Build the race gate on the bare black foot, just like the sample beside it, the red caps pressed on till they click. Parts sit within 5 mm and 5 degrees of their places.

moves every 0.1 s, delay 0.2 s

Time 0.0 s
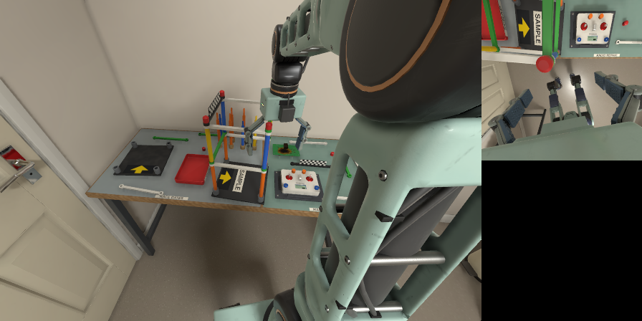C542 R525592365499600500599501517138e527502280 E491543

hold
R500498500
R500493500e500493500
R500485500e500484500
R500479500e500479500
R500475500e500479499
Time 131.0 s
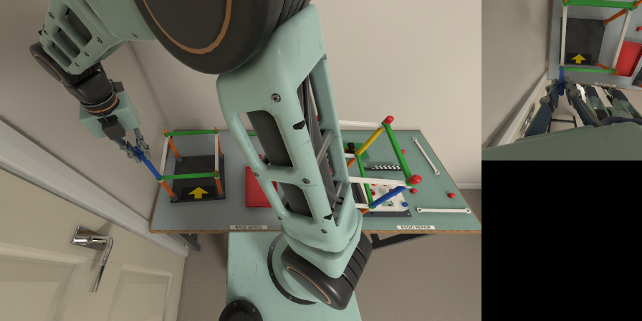C557 R429615331499600499592501539014e499509292 E500557

R500500500
hold
hold
hold
R500500500500500500523
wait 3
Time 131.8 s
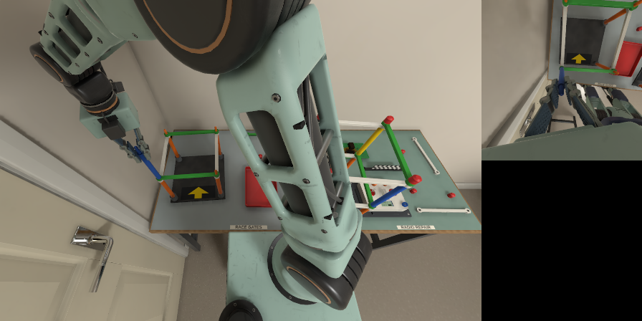C557 R429615331500600499592501539019e499509292 E500557

hold
hold
R500497500
R500488500
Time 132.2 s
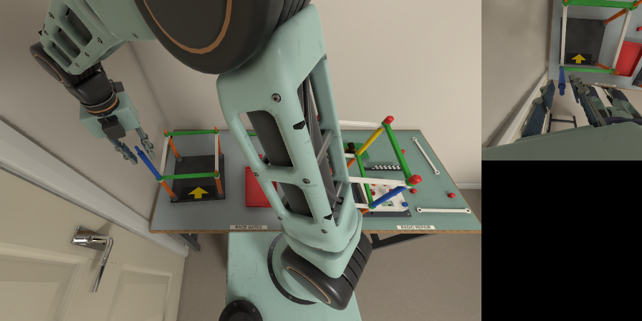C557 R429615331500600499592501539038e499509292 E500557

R501475501500501500500
R504462504500502500500
R511459510500503499500
R522468520500504499500
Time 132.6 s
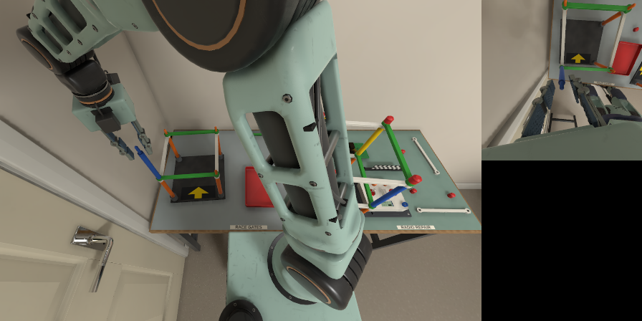C557 R430605332499600499593501538038e502507290 E500557

R532484528500504500500
R540501530500504500500
R543512529500504500500
R543517527500504500500
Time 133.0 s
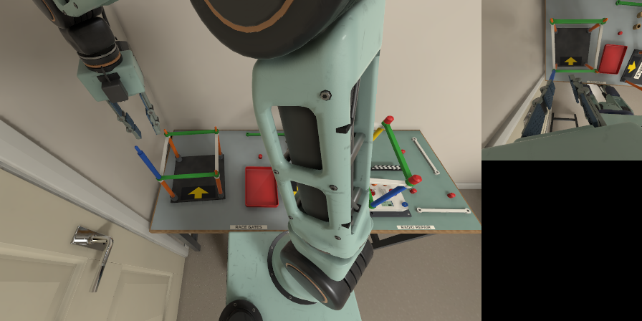C557 R442597342499600500595501532038e509504289 E500557

R545517526500504500500
R546516525500504499500
R547514523500504499500
R547513522500505500500
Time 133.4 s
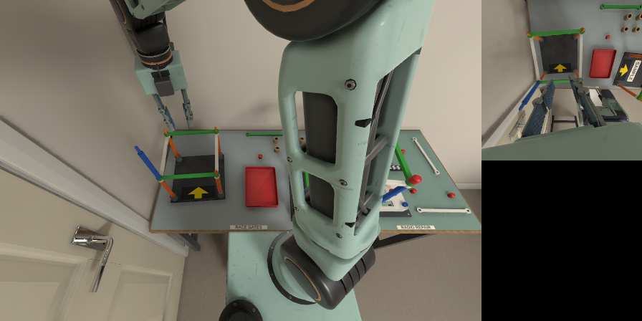C557 R461604354499600499596501526038e514503291 E500557

R548512522500505500500
R549512522501504499500
R548511520500504499500
R549510520500504500500
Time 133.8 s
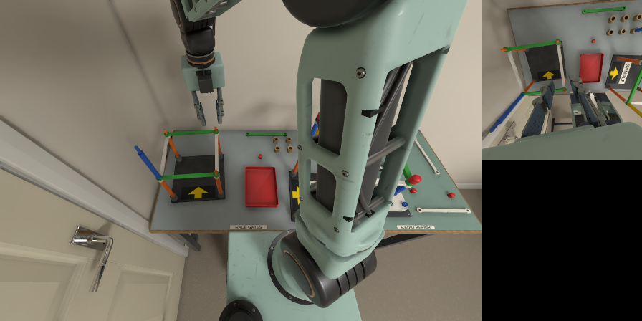C557 R482610363499600499598501520038e519503293 E500557

R550511519500504500500
R550511519501504499500
R549511519501504499500
R549511518500504500500
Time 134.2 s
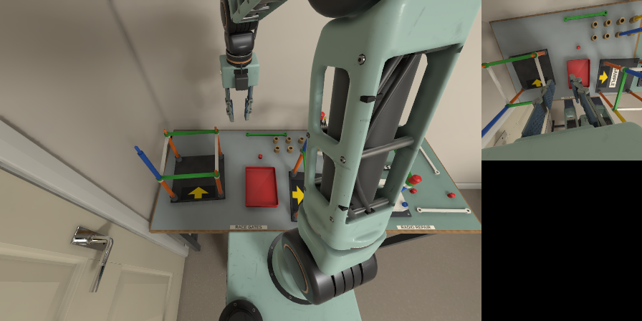C557 R504614372499600500599501514038e524504297 E500557

R550511518500504500500
R550511518500504499500
R549512517500504499500
R550513516501505500500
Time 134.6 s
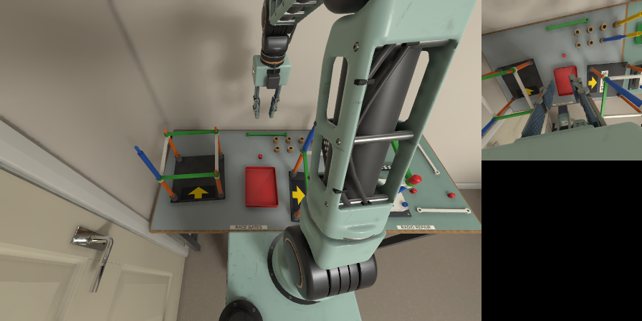C557 R525619380499600499600501508038e529506304 E500557

R549514516501504500500
R549515515500503499500
R549518516500503499500
R549519515
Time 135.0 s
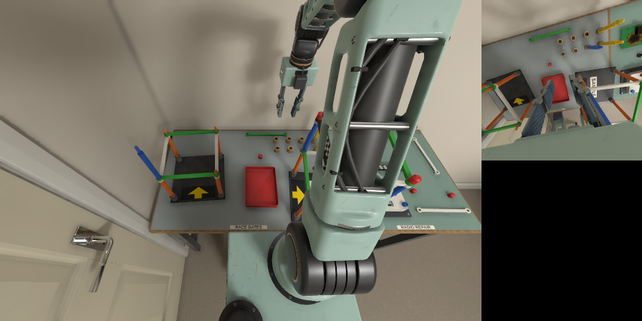C557 R547625387499600499600501502038e536511313 E500557

R548521514
R546525513
R540527511
R532527508
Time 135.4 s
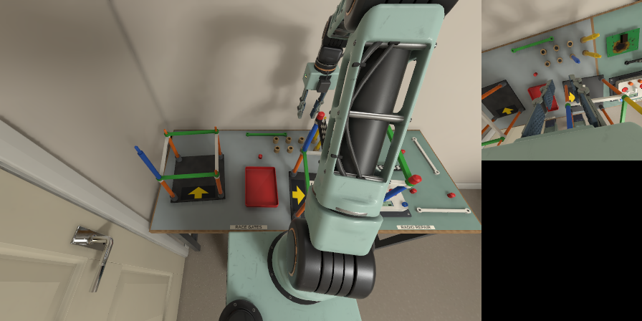C557 R568635394499600499600501500038e545520323 E500557

R521525505
R511520503
R504514501
R501508500
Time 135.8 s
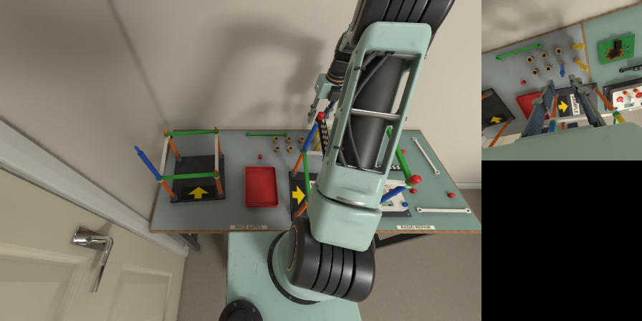C557 R578646396499600499600501500038e551527329 E500557

hold
hold
hold
R500508499
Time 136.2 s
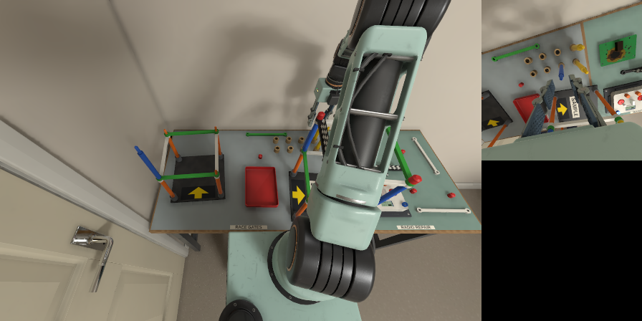C557 R578648396499600500600501500038e551528330 E500557

R499517499
R499528500
R500535500
R500532500
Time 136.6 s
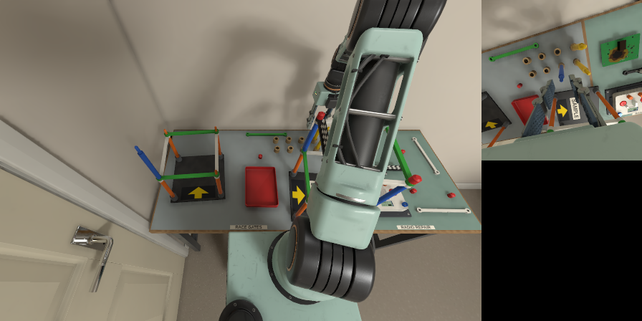C557 R578655396499600500600501500038e552531332 E500557

R500523500
R500512500501500500500e498506505
R500506500
hold
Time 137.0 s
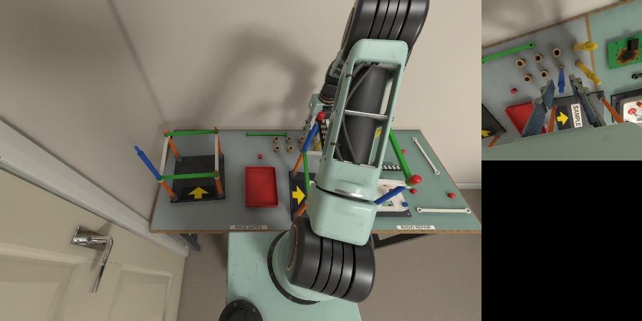C557 R578665396499600500600501500038e553537336 E500557

R500501500
hold
hold
R500500500500500500470
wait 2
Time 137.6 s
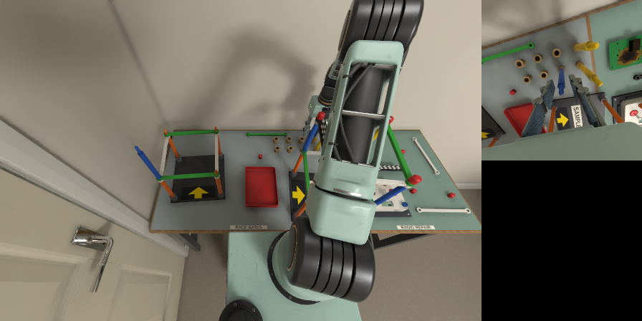C557 R578666396499600500600501500038e553537336 E500557

hold
hold
hold
hold
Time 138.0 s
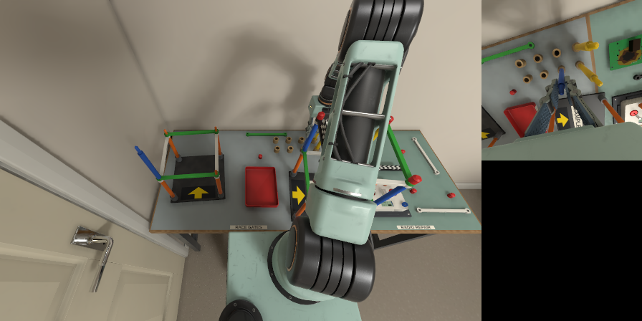C557 R578666396499600500600501500015e553537336 E500557

hold
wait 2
R500490500
R500480500
R499475499
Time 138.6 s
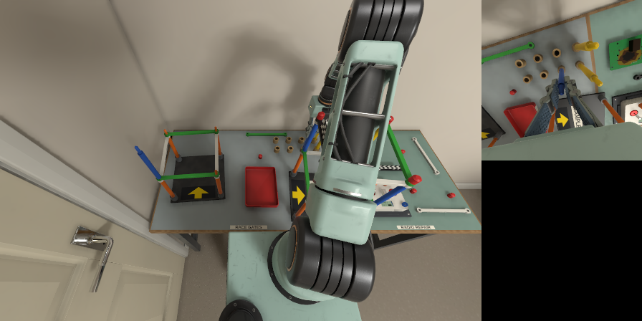C557 R578666396499600500600501500014e552536336 E500557

R495475499
R485471499
R474466499
R465465497
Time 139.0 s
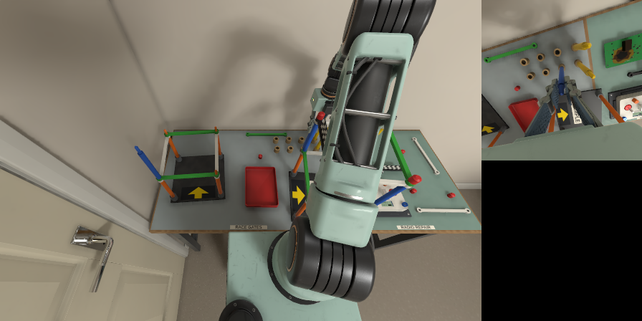C557 R577655396499600501600501500014e550529331 E500557

R460467497
R458469496
R457470496
R457471496
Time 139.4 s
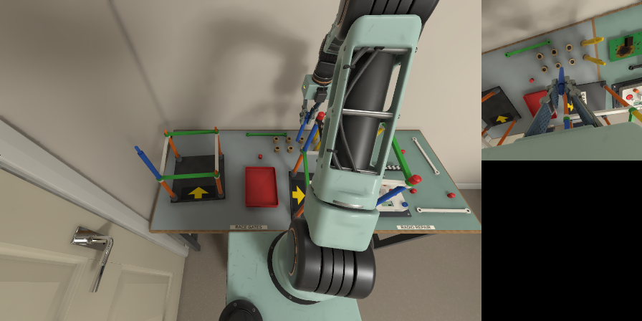C557 R561640395499600501600501500014e540520323 E500557

R456471496
R457471495
R457470495
R456470495
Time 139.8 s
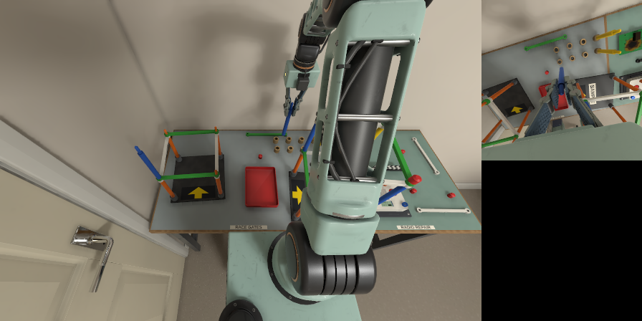C557 R542627393499600500600501500014e532513315 E500557

R456471494
R456473493
R456473493
R455474493
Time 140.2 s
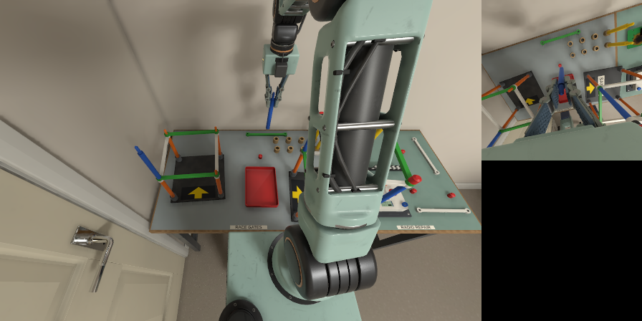C557 R523614390499600500600501500014e526509308 E500557

R454477494
R452481494
R450485494
R449491495
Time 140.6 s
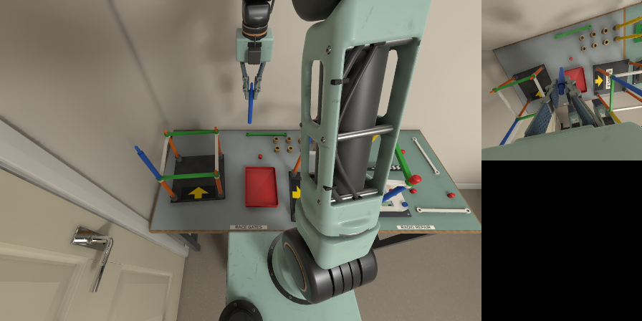C557 R503603387499600500600501500014e520508304 E500557

R450497497
R458506498
R468512499
R482514499
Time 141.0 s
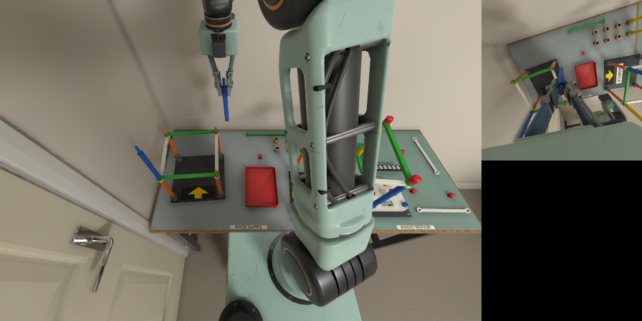C557 R482600385500600500600500500014e513510306 E500557

R493512500
R499509500
R500506500
R500503500
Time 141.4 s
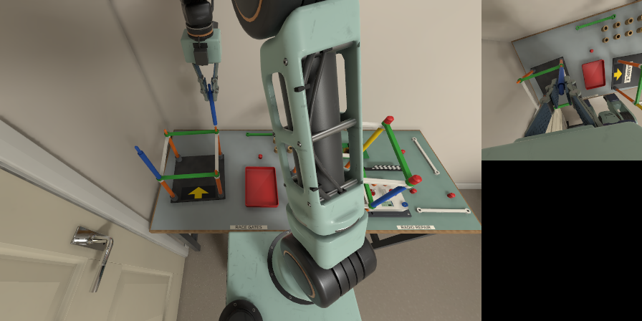C557 R475606384499600500600501500014e511512308 E500557

R500501500
hold
hold
R500502500
R500504501
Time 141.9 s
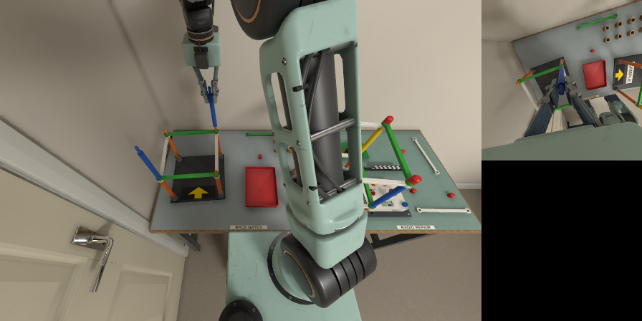C557 R475607384499600500600501500014e511512308 E500557

R500505501
R500505501
R500505500
R500505500
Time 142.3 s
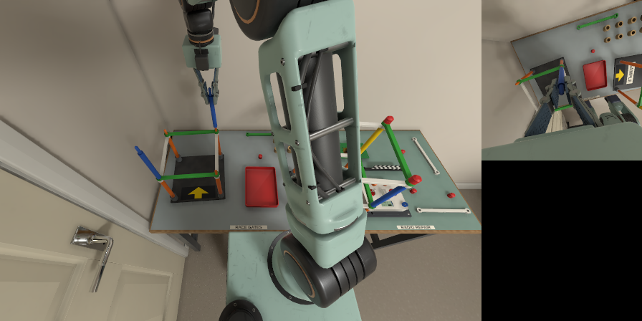C557 R475609385499600500600501500014e511513309 E500557

R500505500
R500506500
R500506500
R500505500
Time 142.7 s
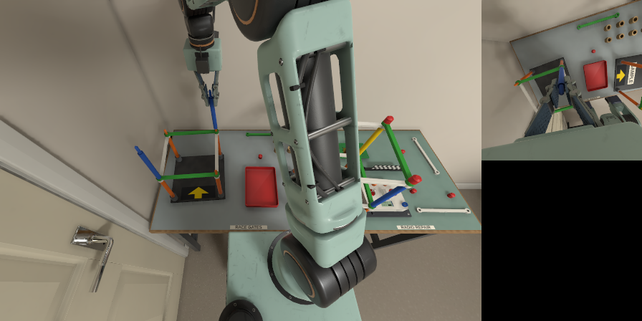C557 R475611385499600500600501500014e510513309 E500557

R500505500
R500505499
R500505500
R500505500
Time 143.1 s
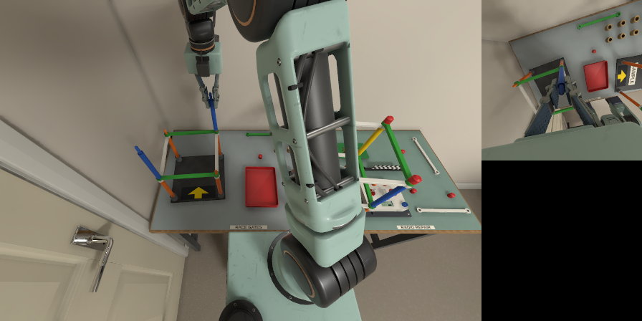C557 R475614384499600500600501500014e510513310 E500557

R500504500
hold
hold
R500501500500500500523
hold
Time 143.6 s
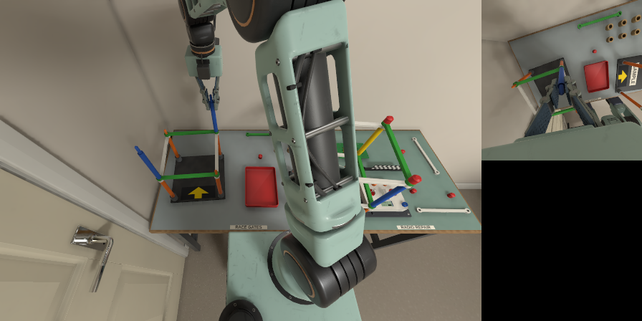C557 R475615385499600500600501500014e510514310 E500557

hold
hold
R500500500
hold
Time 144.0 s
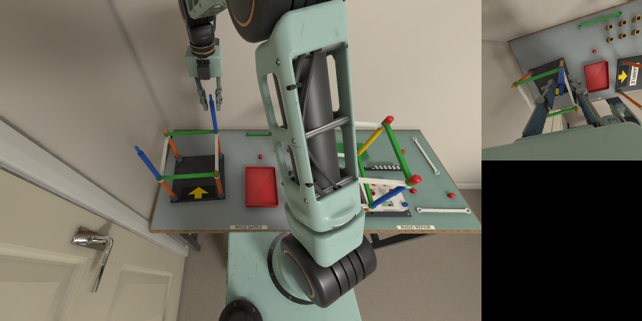C557 R475615384499600500600501500038e510514310 E500557

R500495500
R500485500
R502471502
R504460504
R513461510
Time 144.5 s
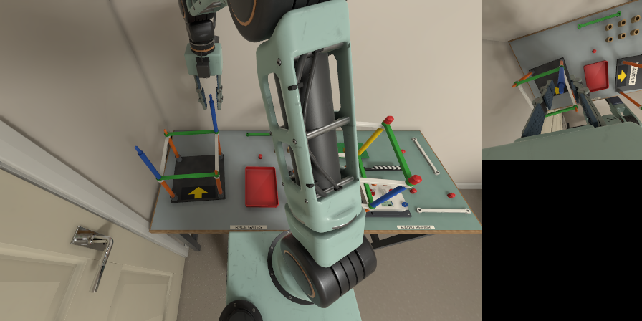C557 R475611385499600500600501500038e511512309 E500557

R527473518
R539490522
R546505520
R550512515
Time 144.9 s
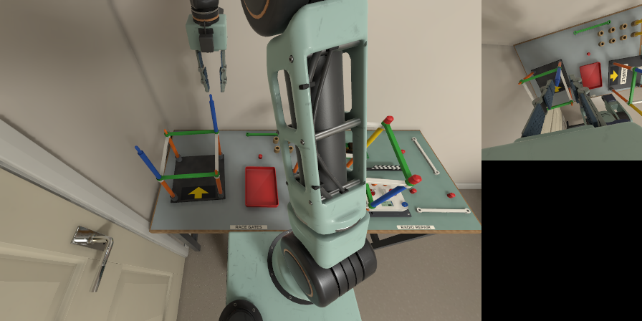C557 R483597390499600500600501501038e515512310 E500557

R551514510
R551515508
R551515507
R551515506
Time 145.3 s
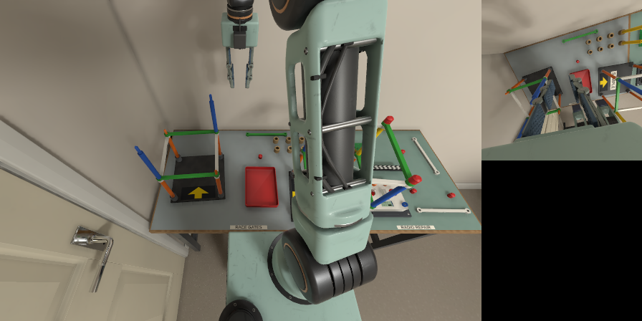C557 R504602396499600500600501500038e522512313 E500557

R551514506
R551515506
R550516506
R550516506
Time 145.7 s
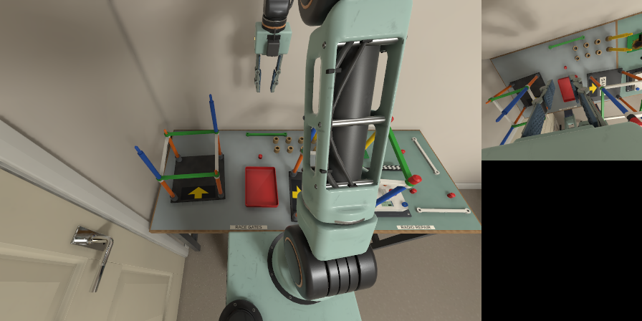C557 R527608399499600500600501500038e530513316 E500557

R550516507
R550517507
R550518508
R549518508
